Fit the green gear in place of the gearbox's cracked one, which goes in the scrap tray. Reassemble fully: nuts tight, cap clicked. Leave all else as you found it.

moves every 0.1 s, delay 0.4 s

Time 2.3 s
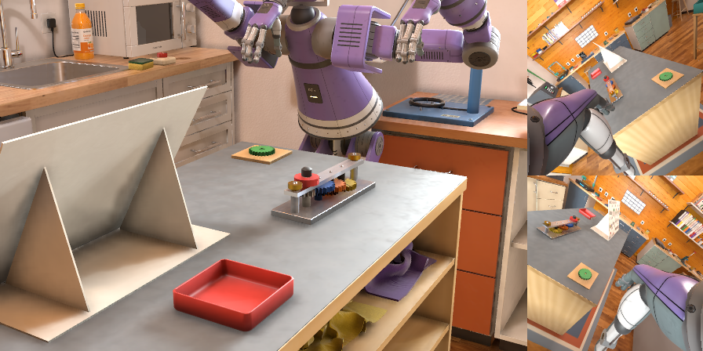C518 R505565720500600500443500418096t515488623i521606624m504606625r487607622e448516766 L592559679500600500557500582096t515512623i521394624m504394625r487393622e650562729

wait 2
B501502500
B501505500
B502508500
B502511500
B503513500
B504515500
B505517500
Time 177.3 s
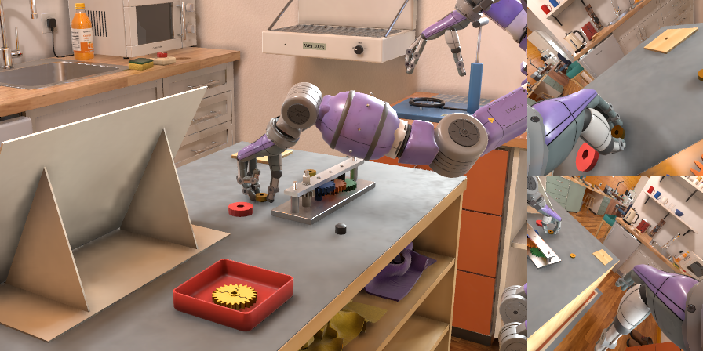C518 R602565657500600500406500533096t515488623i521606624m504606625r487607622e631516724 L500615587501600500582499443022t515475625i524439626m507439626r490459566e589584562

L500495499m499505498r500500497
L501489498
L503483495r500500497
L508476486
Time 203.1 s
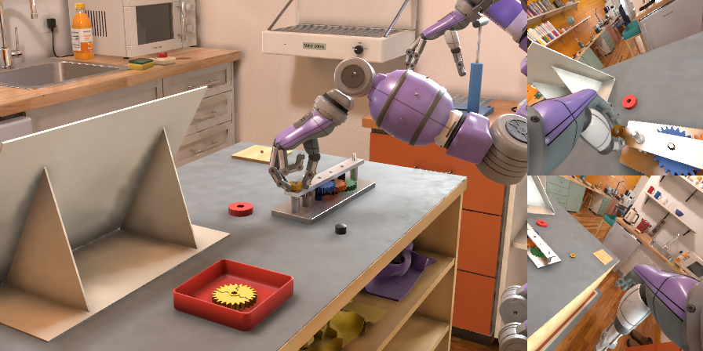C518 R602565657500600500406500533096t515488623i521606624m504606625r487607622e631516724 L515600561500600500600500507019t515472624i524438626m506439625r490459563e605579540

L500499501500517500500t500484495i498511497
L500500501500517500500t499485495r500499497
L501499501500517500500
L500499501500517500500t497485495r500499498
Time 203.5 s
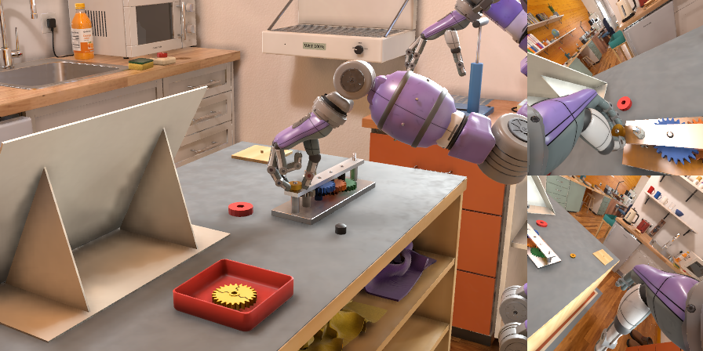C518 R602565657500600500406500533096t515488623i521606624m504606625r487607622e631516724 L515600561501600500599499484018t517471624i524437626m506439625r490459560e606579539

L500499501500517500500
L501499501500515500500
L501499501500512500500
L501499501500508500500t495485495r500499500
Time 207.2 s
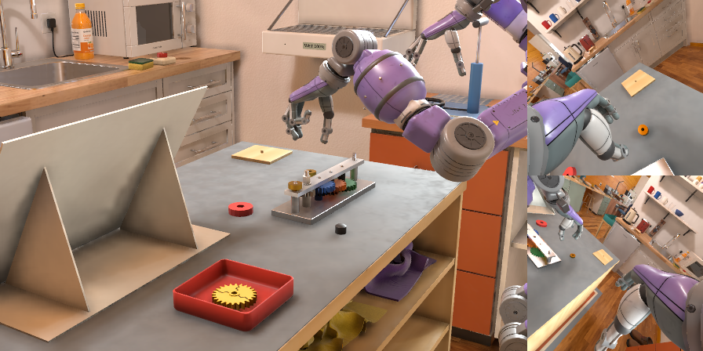C518 R602565657500600500406500533096t515488623i521606624m504606625r487607622e631516724 L527594620500600500582500443050t515485624i523421625m507421625r490460566e590587561

L500508500
L500503500
L500502500
hold
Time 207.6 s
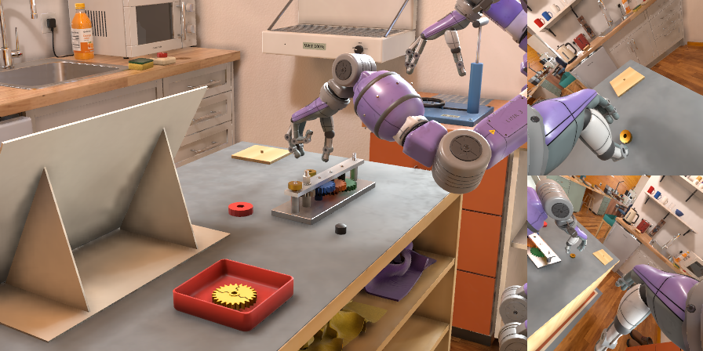C518 R602565657500600500406500533096t515488623i521606624m504606625r487607622e631516724 L528607625500600500582500442050t515485624i523421625m507421625r490460566e593593562

hold
hold
L499506500t500495500i500505500m500505500
L498513500499500500500
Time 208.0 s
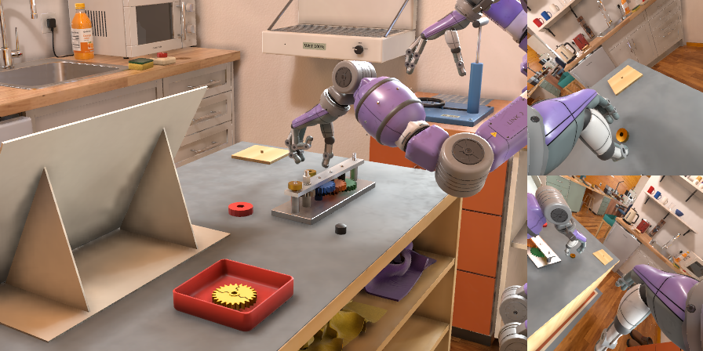C518 R602565657500600500406500533096t515488623i521606624m504606625r487607622e631516724 L528609625500600500582500442050t515485624i523421625m507421625r490460566e593593561

L497514500t500495500i500505500m500505500
L497510500t500495500i500505500m500505500
L498506500i500505500m500505500
L499504500t500496500i500504500m500505500
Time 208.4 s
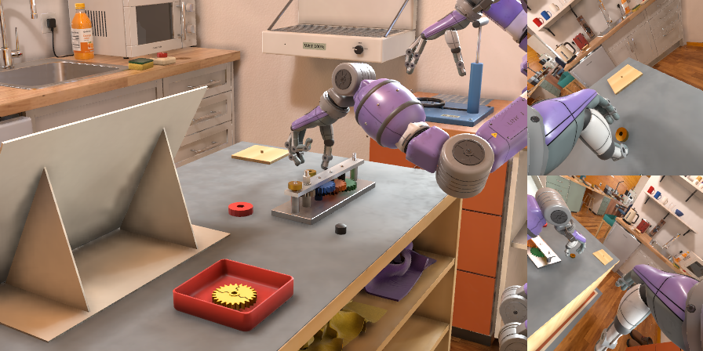C518 R602565657500600500406500533096t515488623i521606624m504606625r487607622e631516724 L528611625500600500582500442043t515482625i523425625m507424625r490460566e594594561

L500502500t500496500i500505500m500505500
Lt500495500i500504500m500505500
Lt499495500i500505500m500505500
Lt499495500i500505500m500505500
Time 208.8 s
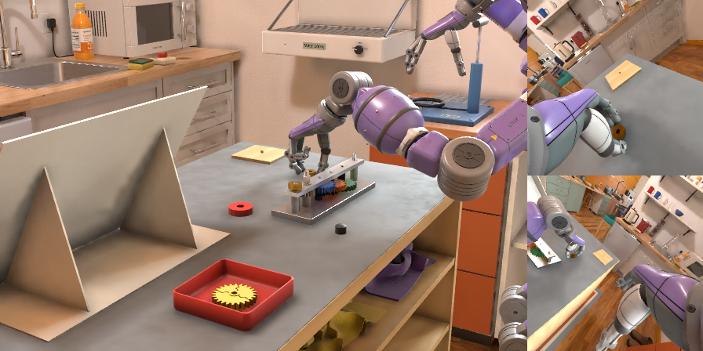C518 R602565657500600500406500533096t515488623i521606624m504606625r487607622e631516724 L527615625500600499582500442032t515477625i523430625m507430625r490460566e594595562

Lt500495500i500505500m500505500
Lt500500499i500499500m500505500
Lt500496499i500502500m500501500
Lt501491498i499504499m500502499r500500499
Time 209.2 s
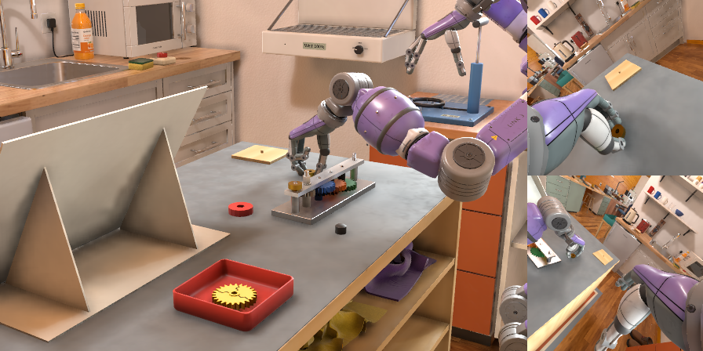C518 R602565657500600500406500533096t515488623i521606624m504606625r487607622e631516724 L527615625500600499582500442022t515472625i524435625m507436625r490460566e594595561

Lr500500497
L500498500t501491498m499503498
L500495500r500500497
L501488500i500505498r500500497
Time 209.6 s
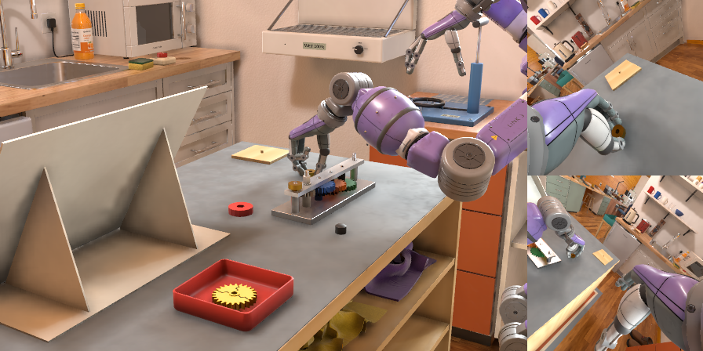C518 R602565657500600500406500533096t515488623i521606624m504606625r487607622e631516724 L527615625500600499582500442020t515472625i524436626m507438626r490460566e594595561

L503481498t500491498
L509472493r500500497e498486491
L517468487r500499497
L525469480t501490498m500504499
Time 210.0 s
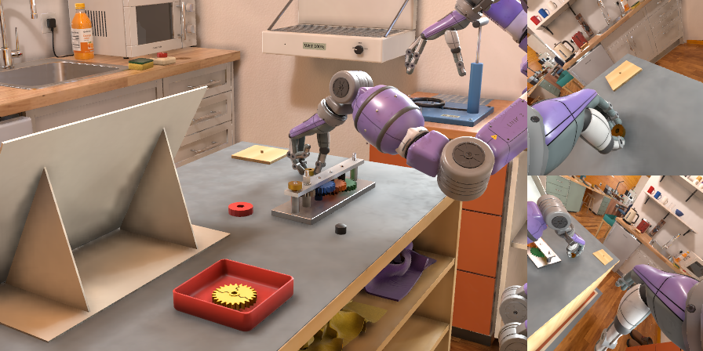C518 R602565657500600500406500533096t515488623i521606624m504606625r487607622e631516724 L527612625500600499582500442019t515471624i524436626m506438625r490459562e594594562

L531475476t502489497i499506498m500504498r500499498
L533481474500501499500m500505498r500499498
L532485475
L525493480r500499499
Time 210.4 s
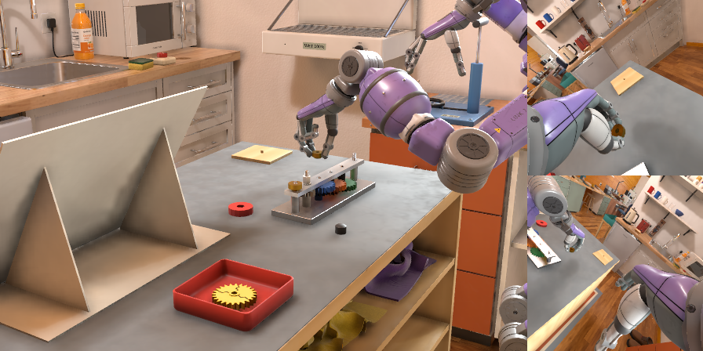C518 R602565657500600500406500533096t515488623i521606624m504606625r487607622e631516724 L534600620499600500582500442019t514471624i524436625m506438625r490459558e595588555

L517500487
L508504493
L502505498
hold
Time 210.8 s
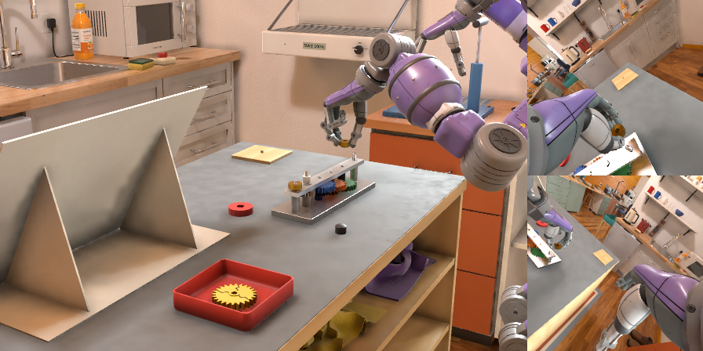C518 R602565657500600500406500533096t515488623i521606624m504606625r487607622e631516724 L547593609499600500581500442018t515470624i524436625m506438625r490458556e603583543

hold
L500500500499500500500
hold
hold
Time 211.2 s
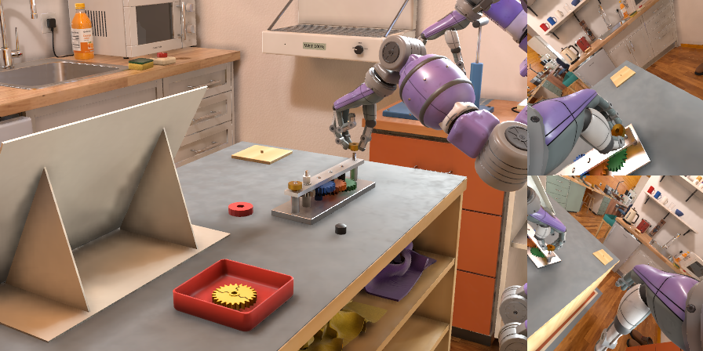C518 R602565657500600500406500533096t515488623i521606624m504606625r487607622e631516724 L549595608500600500581500442018t515470624i524436625m506438625r490457556e606583540

hold
L501501499501500500500
L502501499
L501502500
L500503500
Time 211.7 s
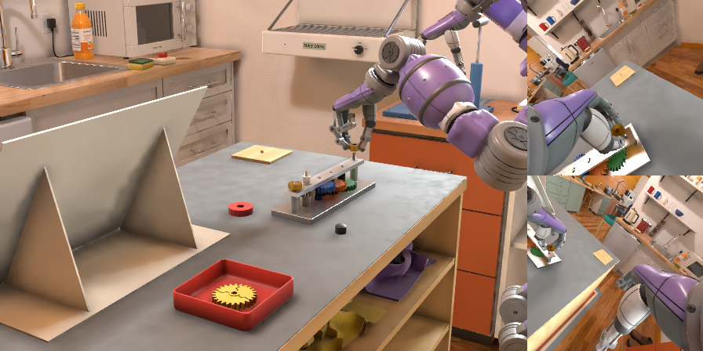C518 R602565657500600500406500533096t515488623i521606624m504606625r487607622e631516724 L549595608500600499581499442018t515470624i524436625m506438625r490457556e606583541

L500504500
L500504500
L500504500
L500505500
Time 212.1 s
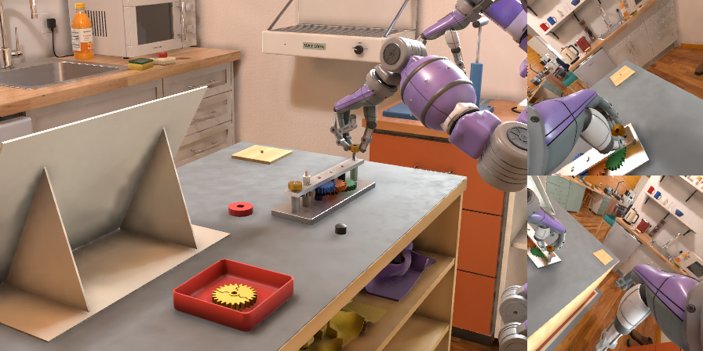C518 R602565657500600500406500533096t515488623i521606624m504606625r487607622e631516724 L549596608500600500581500442018t515470624i524436625m506438625r490457556e607583540

L500504500
L500503500
hold
hold
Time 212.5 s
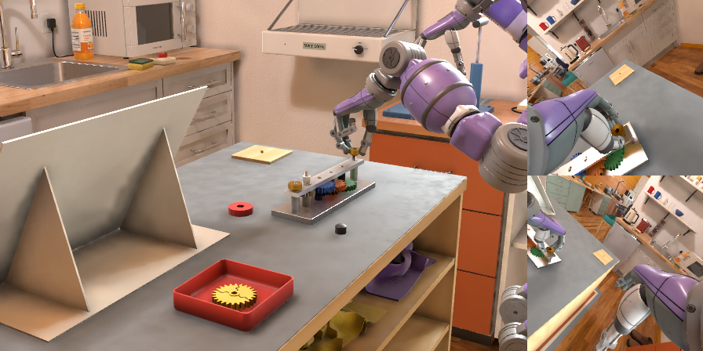C518 R602565657500600500406500533096t515488623i521606624m504606625r487607622e631516724 L549598607500600500581500442018t515470624i524436625m506438625r490457556e608583539

hold
L501500500t500494498i499504499m500502499
L501501500t500501500i500501500m500501500
Li500499500m500499500
Lt500502500i500498500m500499500
Lt500502500i500498500m500498500
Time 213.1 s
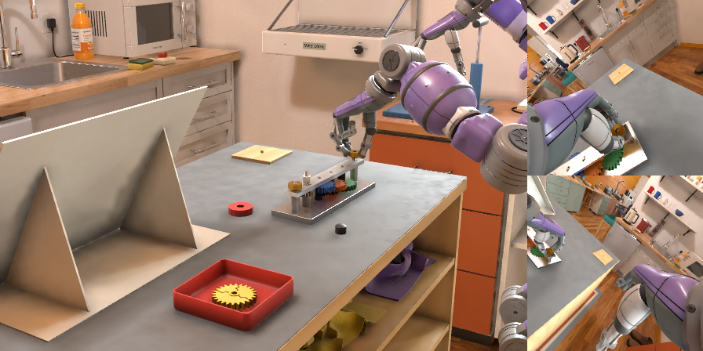C518 R602565657500600500406500533096t515488623i521606624m504606625r487607622e631516724 L549599608500600500581500442018t515470624i524436625m506438625r490457556e608583539

L499500500t500503500i500498500m500498500
L495500503t501508500i500492500m500490500r500501504
L491500506501501500500t501513500i500487500m500485500r500502506
L486500503t501514500i500487500m500485500r500503507
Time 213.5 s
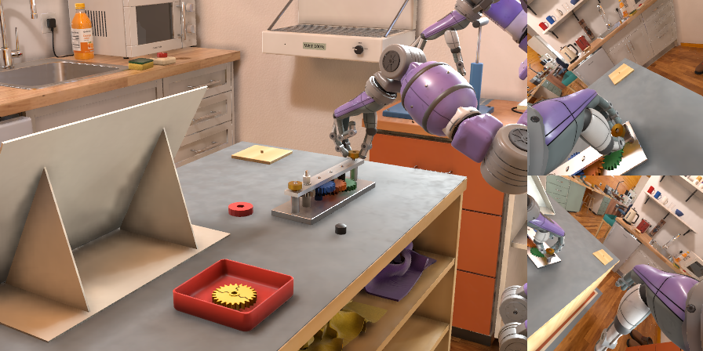C518 R602565657500600500406500533096t515488623i521606624m504606625r487607622e631516724 L549599608500600500581500442022t514472624i524434625m506436625r490457556e608583539

L482500498t500510500r500501505
L482500499t500506500i499496500r500500504
L484499505
L489500510t500500499
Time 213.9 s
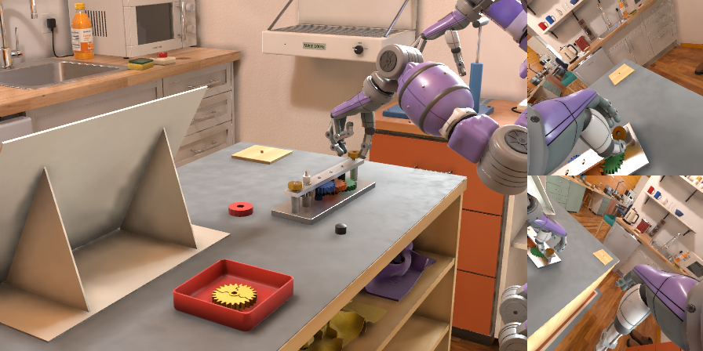C518 R602565657500600500406500533096t515488623i521606624m504606625r487607622e631516724 L547599609500600500581500441044t515483624i524423626m506424625r490459561e605585542

L493500513t500497500
L498500514t502494500
L502500515t505493501
L507500513t508493501
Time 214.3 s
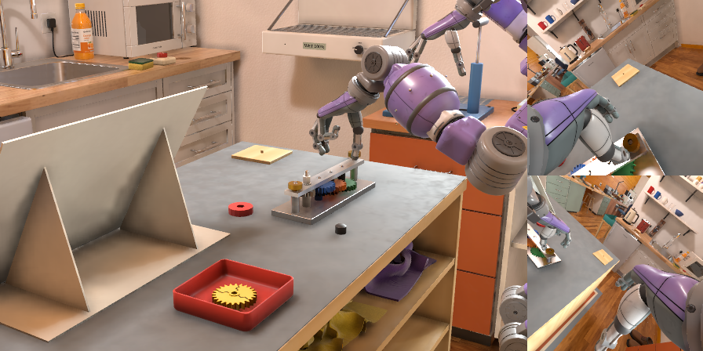C518 R602565657500600500406500533096t515488623i521606624m504606625r487607622e631516724 L540599610500600500581500441061t514494624i524418625m506418625r490460565e601586546

L512500510t512495501
L515501505t516499501
L515501499t514506501
L512501493t508509501
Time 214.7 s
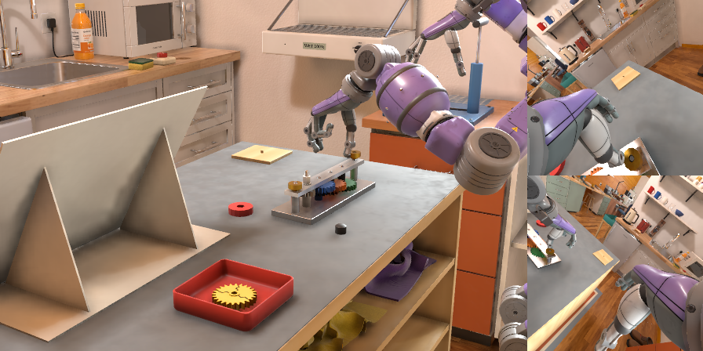C518 R602565657500600500406500533096t515488623i521606624m504606625r487607622e631516724 L539599615500600500580500440056t505489623i523418625m506418625r490459566e599588550

L508501490t503510501
L503501488t499508500
L499500488t496507500
L494500489t495504500
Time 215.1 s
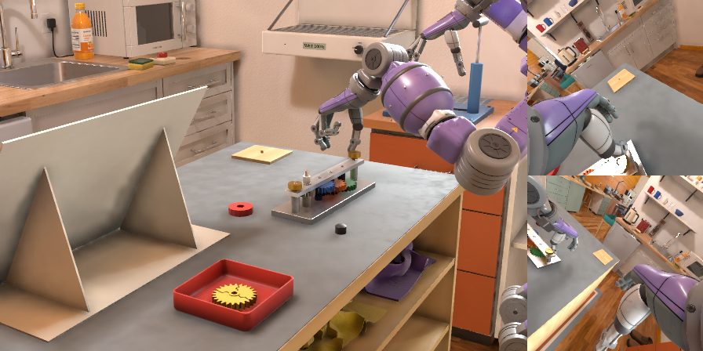C518 R602565657500600500406500533096t515488623i521606624m504606625r487607622e631516724 L544599616500600500580500441049t521482624i523418625m506418625r490459566e601587547

L491500492t493501500
L488500497t492498500
L487500502t491495500
L488500506t492491500
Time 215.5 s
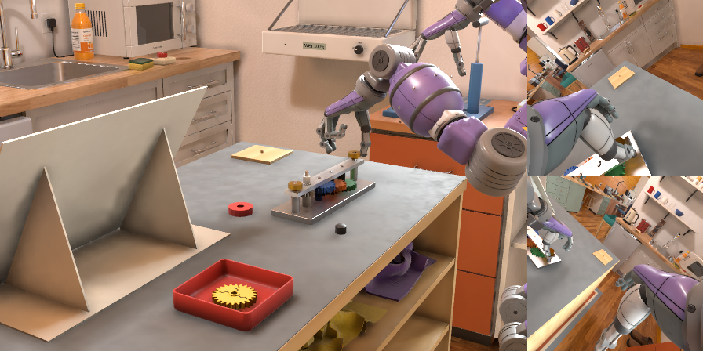C518 R602565657500600500406500533096t515488623i521606624m504606625r487607622e631516724 L545599611500600500581500441060t524493624i523418625m506418625r490459566e604586544

L491500510t496488500
L496500513t500488500
L501500514t503489500
L507500513t506492500
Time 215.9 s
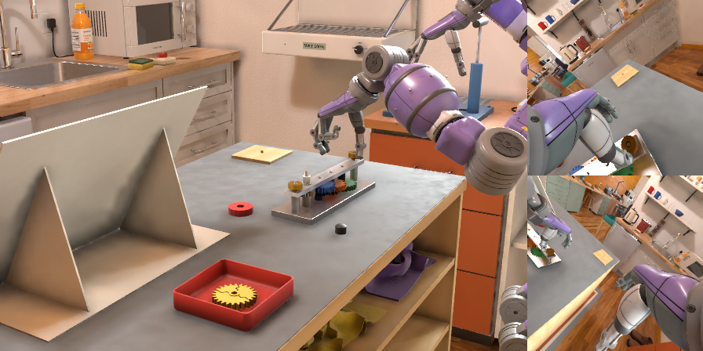C518 R602565657500600500406500533096t515488623i521606624m504606625r487607622e631516724 L540599610500600500581500441065t514498624i523418625m506418625r490459566e601587547

L511500510t508496501
L513500504t509502501
L513501498t508506501
L512501494t506510501
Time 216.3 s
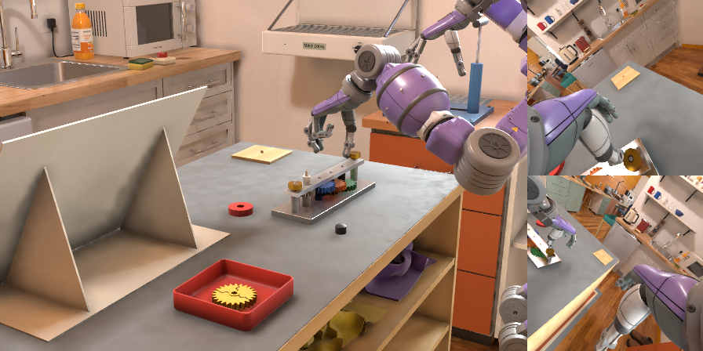C518 R602565657500600500406500533096t515488623i521606624m504606625r487607622e631516724 L539599615500600500581500441052t507484623i523418625m506418625r490459566e599588550

L509501490t503514502
L504501487t499515501
L499501487t495514501
L494501489t492510500
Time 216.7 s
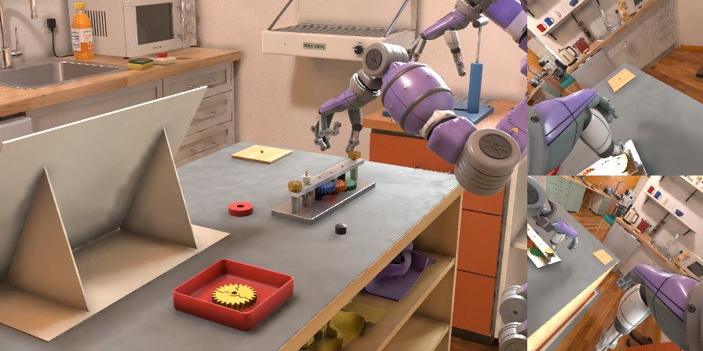C518 R602565657500600500406500533096t515488623i521606624m504606625r487607622e631516724 L544599616500600501581501441043t518476623i523418625m506418625r490459566e601588548

L490500491t491505499
L488500496t491500499
L488500502t494497499
L490500507t497495500
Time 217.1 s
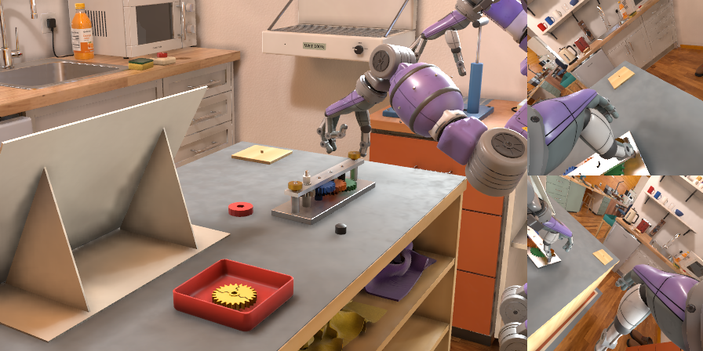C518 R602565657500600500406500533096t515488623i521606624m504606625r487607622e631516724 L545599611500600500581500441060t523493625i523418625m506418625r490459566e604586544

L492500510t499494500
L496500512t502493501
L501500513t505492501
L507501513t507492501
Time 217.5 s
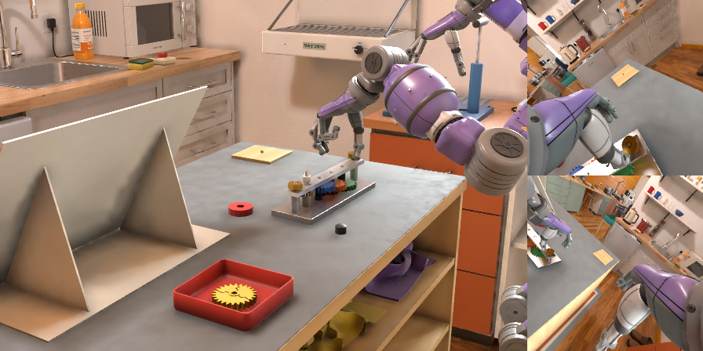C518 R602565657500600500406500533096t515488623i521606624m504606625r487607622e631516724 L540599610500600500581500441063t511496624i523418625m506418625r490459566e601587547

L512501510t511494501
L515501506t516496501
L516501501t518503502
L513501494t514510501
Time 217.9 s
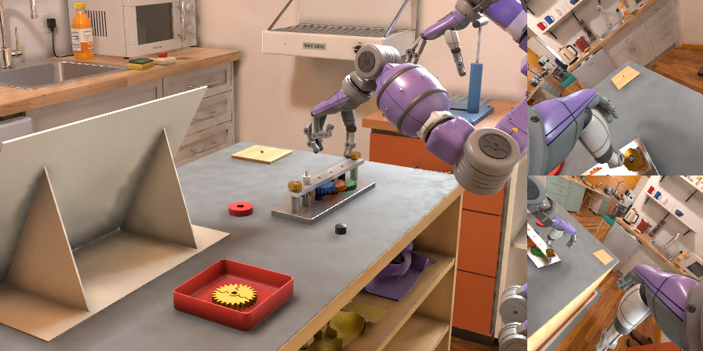C518 R602565657500600500406500533096t515488623i521606624m504606625r487607622e631516724 L539599614500600500580500441058t504490623i523418625m506418625r490459566e599588550

L509501489t507512501
L503501487t500510500
L499500488t497507500
L494500490t495505500
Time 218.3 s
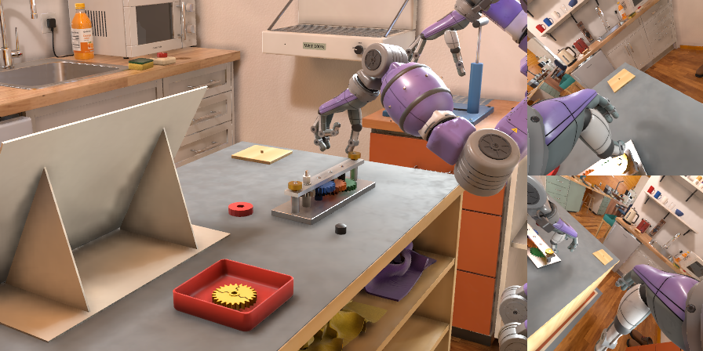C518 R602565657500600500406500533096t515488623i521606624m504606625r487607622e631516724 L544599616500600500580500440046t519478624i523418625m506418625r490459566e601588548

L491500493t494502500
L488501497t492499501
L487501501t491495501
L488500506t491491500
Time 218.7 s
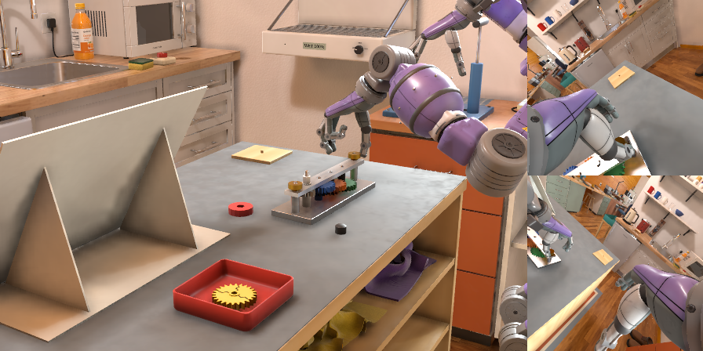C518 R602565657500600500406500533096t515488623i521606624m504606625r487607622e631516724 L545599611500600500581500441059t524492624i523418625m506418625r490459566e604586544

L491500510t494488500
L495500513t498487500
L501500514t503488500
L507500513t506491500
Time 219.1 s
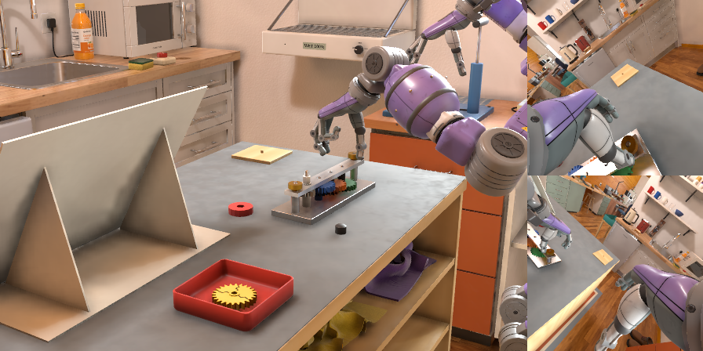C518 R602565657500600500406500533096t515488623i521606624m504606625r487607622e631516724 L540599610500600500581500441066t515499624i523418625m506418625r490459566e601587546

L511500510t508495500
L513501505t509501501
L514501499t508505501
L515501494t507509501
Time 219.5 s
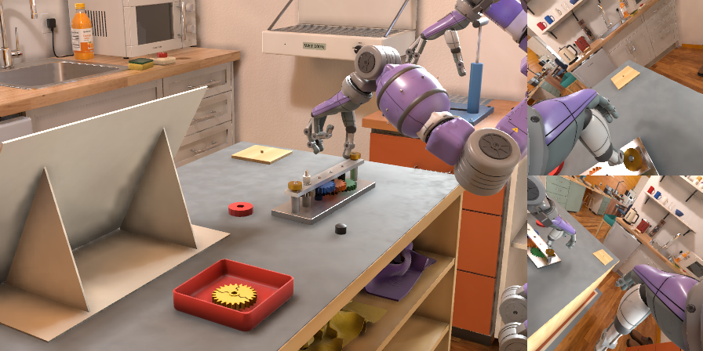C518 R602565657500600500406500533096t515488623i521606624m504606625r487607622e631516724 L539599615500600500581500441052t507485623i523418625m506418625r490459566e599588550

L514501490t504513502
L509501485t499515501
L503501482t496513501
L501500488t496505500
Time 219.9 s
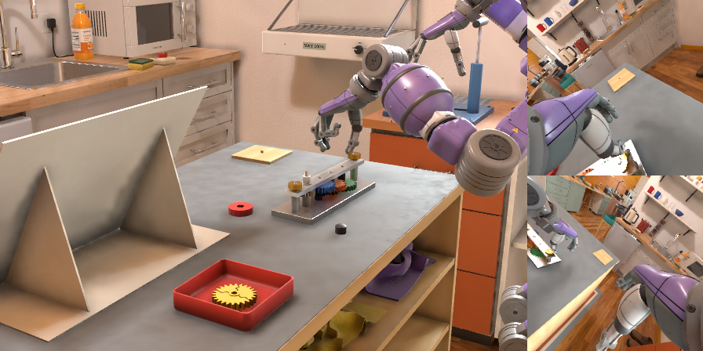C518 R602565657500600500406500533096t515488623i521606624m504606625r487607622e631516724 L544599616500600501580501441043t517475623i523418625m506418625r490459566e601588547

Lt496499500
hold
hold
L499500500
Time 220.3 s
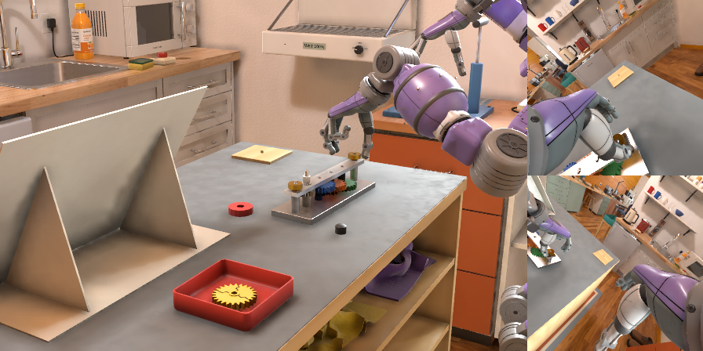C518 R602565657500600500406500533096t515488623i521606624m504606625r487607622e631516724 L547600610500600500581500441059t518491625i523418625m506418625r490459566e606586542

L497500500t500499500
L495501501
L494501501
L495501501499500500500
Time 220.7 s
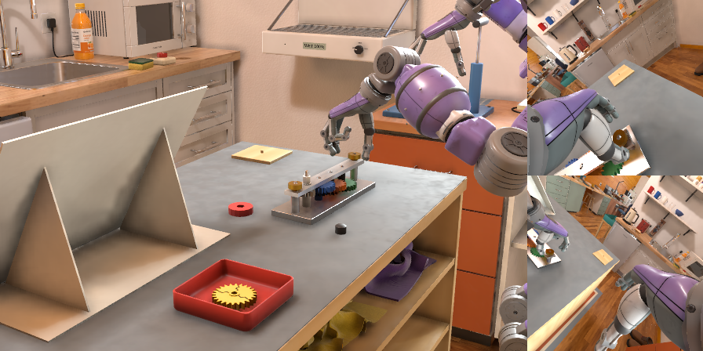C518 R602565657500600500406500533096t515488623i521606624m504606625r487607622e631516724 L547600610500600500581500441057t515490625i523418625m506418625r490459566e606586542

L494500501
L494500501
L493501500t499495500
L493501499t499493500
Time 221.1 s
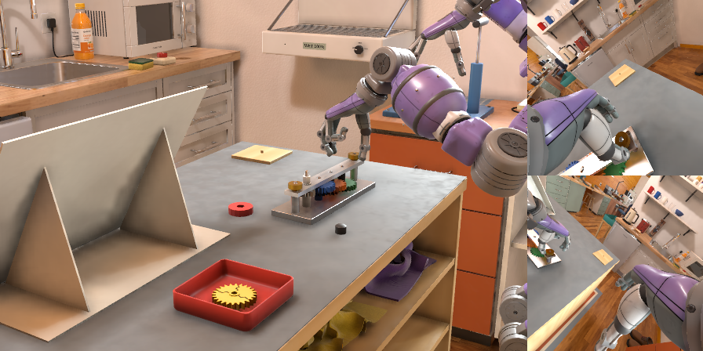C518 R602565657500600500406500533096t515488623i521606624m504606625r487607622e631516724 L545600610500600500581500441058t516491625i523418625m506418625r490459566e604586543

L493500500t499491500
L493500501t499490499
L494500501t500490499
L494500502t502490499
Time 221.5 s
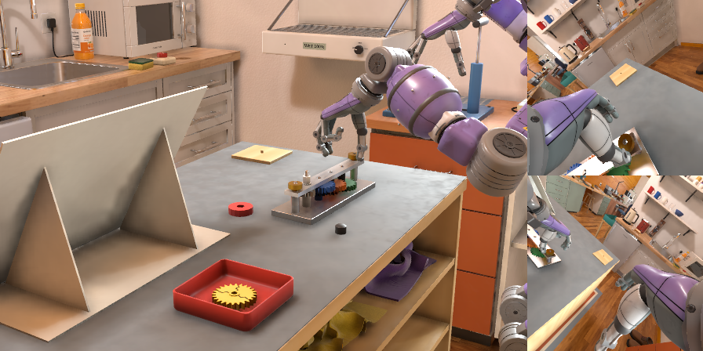C518 R602565657500600500406500533096t515488623i521606624m504606625r487607622e631516724 L542600610500600499581499441061t515494624i523418625m506418625r490459566e603586545

L494500503
L495500504t503494500
L496500505t503497501
L497500504t503500501
